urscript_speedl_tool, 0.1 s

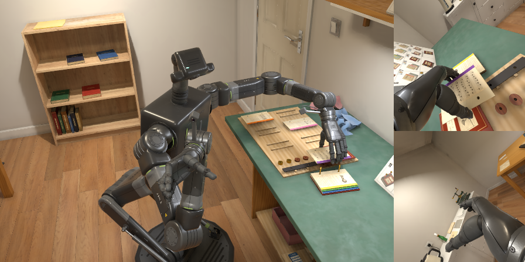R -49 565 695, 38 -4 -92, -92 0 -38, 96, tips 15 -12 123, 21 106 124, 4 106 125, -13 107 122, -28 104 102. L 492 884 1239, 0 100 -1, -17 1 98, 95, tips 15 8 124, 21 -102 125, 4 -102 126, -12 -102 121, -28 -107 100. Base. Camera 955, -3 51 86, 100 6 0

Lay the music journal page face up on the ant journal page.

speedl(in_tool([-0.002, -0.001, 0.004, 0.00, 0.00, 0.00]), a=5) # right
rq_move(0) # right
set_thumb([0.000, 0.000, 0.000]) # right
set_index([0.000, 0.000, 0.000]) # right
set_middle([0.000, 0.000, 0.000]) # right
set_ring([0.000, 0.000, 0.000]) # right
set_little([0.000, 0.000, 0.000]) # right
speedl(in_tool([0.049, -0.211, 0.010, -0.01, 0.00, 0.15]), a=5) # left
rq_move(41) # left
set_thumb([0.000, 0.000, 0.000]) # left
set_index([0.000, 0.000, 0.000]) # left
set_middle([0.000, 0.000, 0.000]) # left
set_ring([0.000, 0.000, 0.000]) # left
set_little([0.000, 0.000, 0.000]) # left
set_base([0.000, 0.000, 0.00])
